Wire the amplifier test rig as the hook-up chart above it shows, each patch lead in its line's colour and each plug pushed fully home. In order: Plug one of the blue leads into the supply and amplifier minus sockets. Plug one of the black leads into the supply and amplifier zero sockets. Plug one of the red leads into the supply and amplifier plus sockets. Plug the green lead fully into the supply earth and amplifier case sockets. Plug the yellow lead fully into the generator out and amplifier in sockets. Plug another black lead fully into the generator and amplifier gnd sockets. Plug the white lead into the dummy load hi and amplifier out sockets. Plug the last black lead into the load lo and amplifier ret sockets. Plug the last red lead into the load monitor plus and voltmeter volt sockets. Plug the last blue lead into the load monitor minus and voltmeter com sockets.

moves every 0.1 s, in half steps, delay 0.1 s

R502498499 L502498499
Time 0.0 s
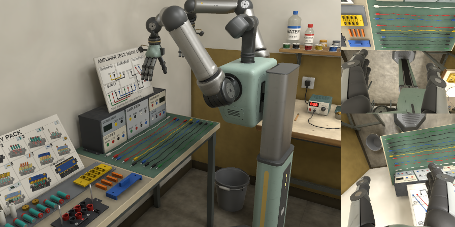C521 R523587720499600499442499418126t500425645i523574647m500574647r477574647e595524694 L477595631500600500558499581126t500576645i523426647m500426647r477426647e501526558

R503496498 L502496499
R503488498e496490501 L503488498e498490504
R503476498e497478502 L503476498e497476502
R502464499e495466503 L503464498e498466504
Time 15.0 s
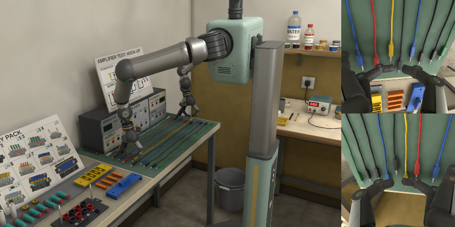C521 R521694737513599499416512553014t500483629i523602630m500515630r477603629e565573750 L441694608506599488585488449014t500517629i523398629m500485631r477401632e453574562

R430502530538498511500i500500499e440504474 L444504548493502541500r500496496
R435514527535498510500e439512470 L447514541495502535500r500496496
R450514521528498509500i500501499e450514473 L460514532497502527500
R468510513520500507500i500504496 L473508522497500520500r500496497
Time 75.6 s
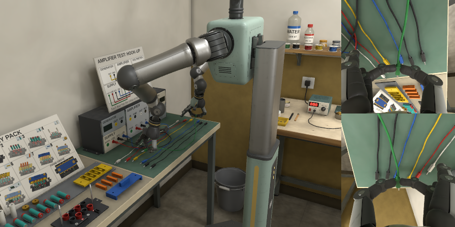C521 R525688718487596525402484513006t500487629i523588640m500510629r477588641e572580750 L458688612475596510537518409005t500513628i523413641m500490630r477416643e456576545

R382490477498450505500t500512492m500482488e440494483 L425490563513564502500i500504502
R386490473498452505500t500514490i500495502m500480486e437494478 L423492555513564502500
R387492463498452505500t500516489m500477484e432494474 L414496544513566502500
R391496449498452505500t500517487i500496502m500475481 L411508518510566501500i500502501r500501500
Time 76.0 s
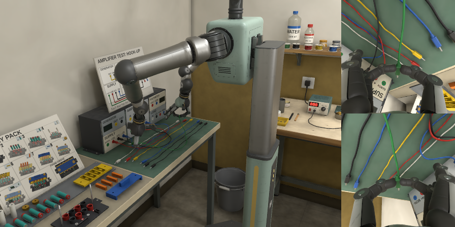C521 R498686712476596517405480477006t500487629i523581644m500511629r477588641e558578746 L441686626483594529490527404005t500513628i523418644m500490630r477411640e454571546

R399500435500452504500t500518487m500474480 L411518497510562501500
R409502420500452504500t500519486m500473479 L420522497511552503500i500503501r500502501
R418504411498452504500t500518487m500474481e431506452 L437522506510542501500r500505502
R420506407498450504500t500514491i500497501m500479486r500499501e429504444 L455518514505524502500
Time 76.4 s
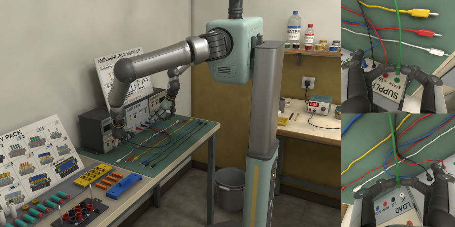C521 R476687697469595506420478445005t500488629i523578645m500511629r477588641e543580736 L422690627497592540451534420005t500513628i523421645m500490630r477413641e454573551

R422506411498452505500t500511493i500496502m500483490r500498501e432504440 L472510516t500484489i500502501m500527479r500505503
R423508417498454505500t500512492i500497501m500482489r500499500e436506435 L488504511t500487492i500504502m500522485r500507503
R424510430498458504500t500514491i500500499m500479487r500501499e445508435 Lt500490494i500506502m500517489r500507503
R428514454498470504500t500516489i500502499m500477484e452512435 Lt500492495i500503501m500514491r500504502
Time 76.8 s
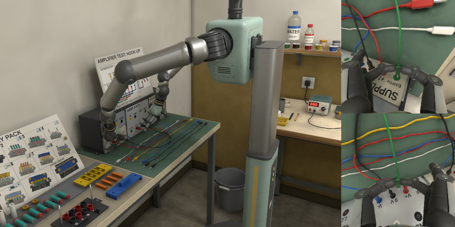C521 R458689677467594493445475420006t500488629i523575647m500511630r477584643e529581722 L416692630499591542446535424005t500513628i523424646m500490630r477421645e453575556

R437518478499480503500t500517488m500475481r500505497 Li500500499r500502501
R453516502t500519486m500473478 Li500497499
R470512512t500517487m500474480
R488508511t500514490i500498501m500478485r500502499 Lt500492496r500499500
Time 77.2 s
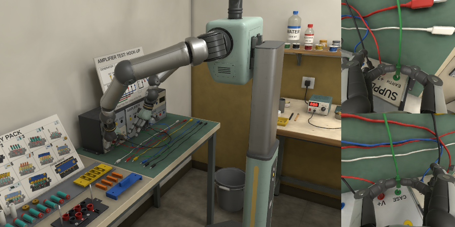C521 R445693673467594489456474414005t500488629i523577645m500511630r477586642e524583712 L416693629499591542446535423005t500513628i523424646m500490630r477424646e453575556

Rt500511493i500495502m500483490r500499500
Rt500509494i500497501m500486492r500499500
Ri500500499r500501499
Ri500503499r500498501 Li500499500r500499499
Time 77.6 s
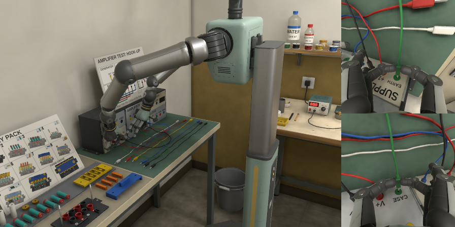C521 R444693674467594489456474414005t500488629i523574647m500511630r477585642e524584712 L416692630499591542446534423005t500513628i523423646m500490630r477422646e453575556

R503498501r500496502
R504498502
L504498502500502500500
Rr500497501
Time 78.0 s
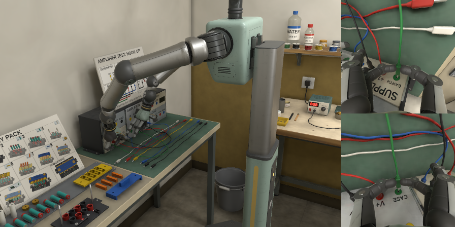C521 R444694674467594489456474414005t500488629i523577646m500511630r477582643e524584712 L416692630499591542445535424005t500513628i523422646m500490630r477422645e453575556

hold
hold
R500498504i500501500r500497501 L500500504500498500500
R495498507500502500500 L496502509497496499500
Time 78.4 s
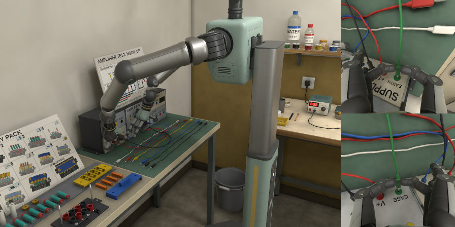C521 R444693675467594489455474414005t500488629i523578645m500511630r477579645e524584712 L416693630499591541446535423005t500513628i523422646m500490630r477421645e453575556

R492500507 L493504513
R491502505 L493504513
R492504507505500497500 L494504510
R493502504510500494500 L495502507
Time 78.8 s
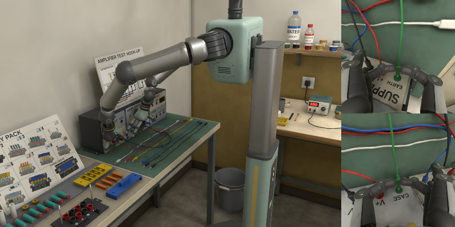C521 R441695676468594491454477414005t500488629i523578646m500511630r477578645e522584709 L414694633499591541447534423005t500513628i523422646m500490630r477421645e453577560

R494500501515500494500 L496502505
R495498503517500493500 L498500504
R496496505517502490500t500511493i500501499m500483490 L496496505
R494498506517502490500t500513491m500480487 L494496506
